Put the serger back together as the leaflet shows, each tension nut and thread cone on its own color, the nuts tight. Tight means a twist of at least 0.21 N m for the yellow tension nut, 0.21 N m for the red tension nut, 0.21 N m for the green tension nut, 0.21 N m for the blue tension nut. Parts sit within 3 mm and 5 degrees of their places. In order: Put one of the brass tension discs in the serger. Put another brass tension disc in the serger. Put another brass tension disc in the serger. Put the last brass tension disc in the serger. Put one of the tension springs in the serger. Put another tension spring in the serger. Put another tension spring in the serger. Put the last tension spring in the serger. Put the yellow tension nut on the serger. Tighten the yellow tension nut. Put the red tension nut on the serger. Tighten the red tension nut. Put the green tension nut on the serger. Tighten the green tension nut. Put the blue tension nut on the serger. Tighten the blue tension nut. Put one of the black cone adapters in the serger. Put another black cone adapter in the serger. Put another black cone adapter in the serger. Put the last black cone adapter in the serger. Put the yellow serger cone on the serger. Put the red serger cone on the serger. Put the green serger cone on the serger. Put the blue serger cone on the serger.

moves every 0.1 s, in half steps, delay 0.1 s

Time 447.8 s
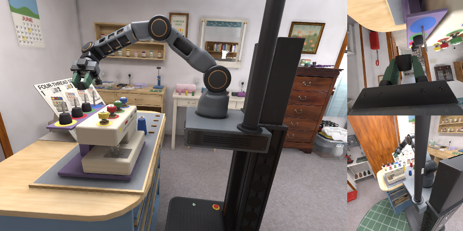C519 R409530418502564423600500503033e485475441

R557492477
R538514485
R517524491
R503522495
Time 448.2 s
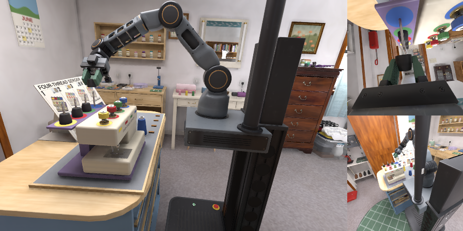C519 R420529415501564423600501501033e495463438

hold
hold
R500502498502500500500
hold
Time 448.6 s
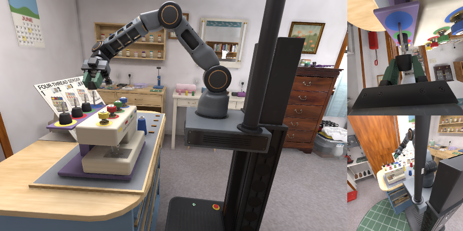C519 R420530415501564423600500502033e495463438

hold
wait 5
R499510496
R501516496
R501516496
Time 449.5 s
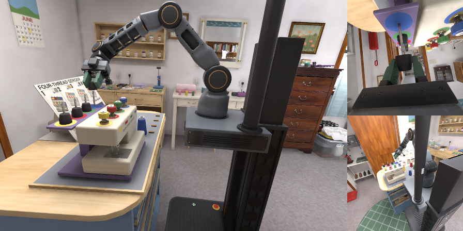C519 R420531414501564423600500502033e495464438

R500512498
R500512498
R500512498
hold
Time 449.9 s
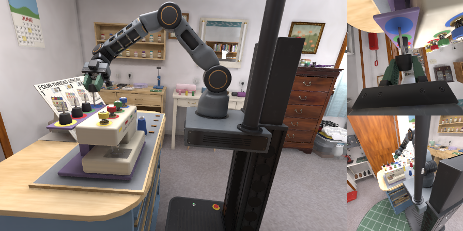C519 R420533414501564423600500502033e494464438

hold
R500504498
hold
R500506498
R500518498
R500534498
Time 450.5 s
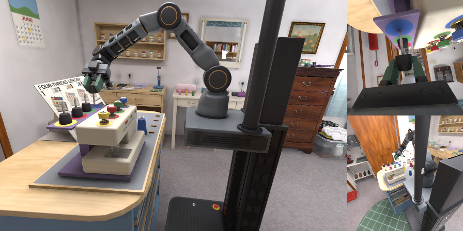C519 R420535414501564423600500502033e494464438

R500546498
R500548498
R500548498
R500544498
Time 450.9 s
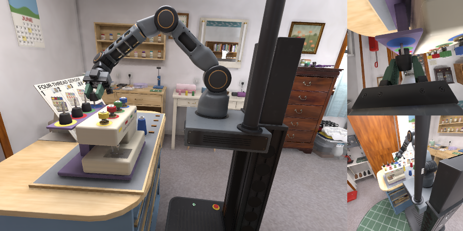C519 R420544414501564423600500502033e490468439

R500534498
R500522498500500500510
R500512498500500500509
hold
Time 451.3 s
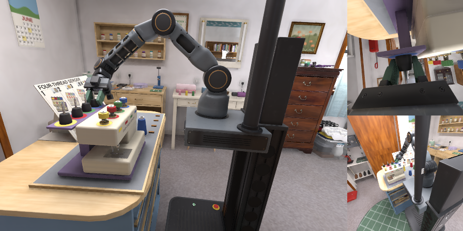C519 R420548414501564423600500502033e489470439

hold
hold
hold
R500502498
R500502498
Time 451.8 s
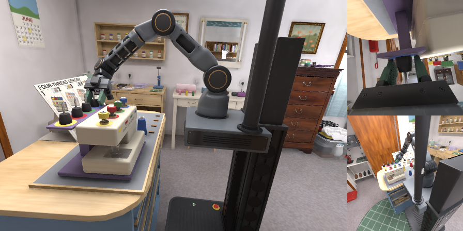C519 R420549415501564423600500502042e488470439

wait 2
R500484498
R500462498
R499440496
R498432498
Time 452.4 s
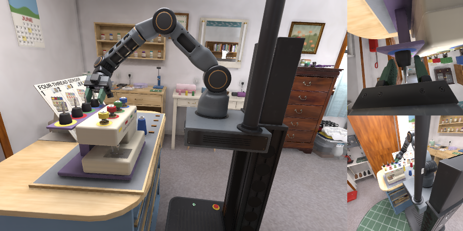C519 R421545415501564423600500501042e490468439

R500442510504494499500
R503460526508486500514
R505484540516472501500
R507502550523458502500
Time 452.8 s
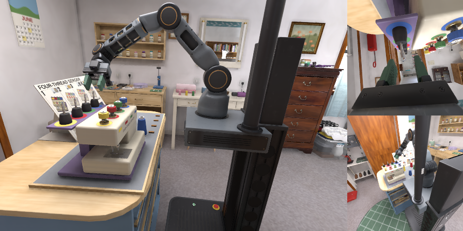C519 R421532417504566425600500506042e494464439

R508516555527450505500
R509522557530444511500
R508534553529442515500
R507544548529442515500
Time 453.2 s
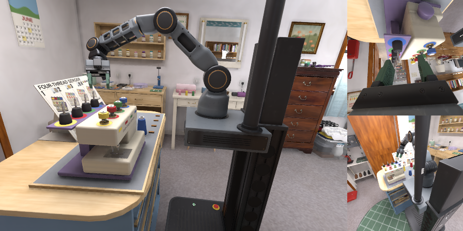C519 R423534429523580444592501539056e490468440

R504554540528442519500
R502558532526440521500
R501562524523440524500
R497562519519442527500
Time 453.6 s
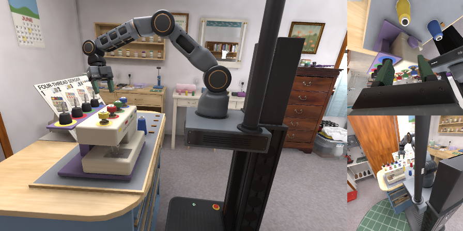C519 R424545439529593476564500577056e488471437

R497562515518442529500
R496562511514442532500
R495562507510444531500
R495562505508450529500
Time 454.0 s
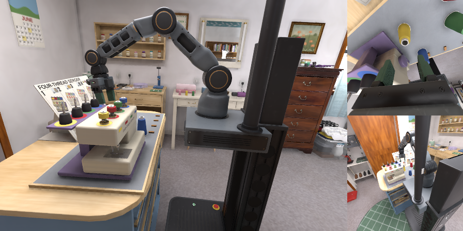C519 R423558443513599496526501596056e490468435

R496560501504464522500
R498556498502478512500
R498542498501492506500
R498524498
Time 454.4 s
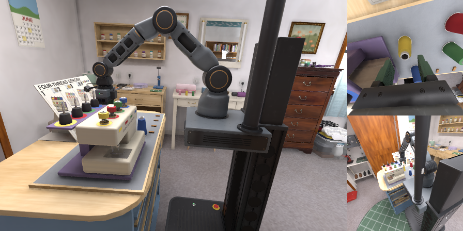C519 R423569444501600500503500600056e488470435

R500510498
R499506496
hold
hold
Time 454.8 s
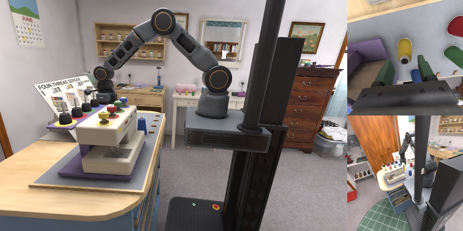C519 R422571444500600500504500600056e488470435

hold
R501518496
R503534495
R501544496
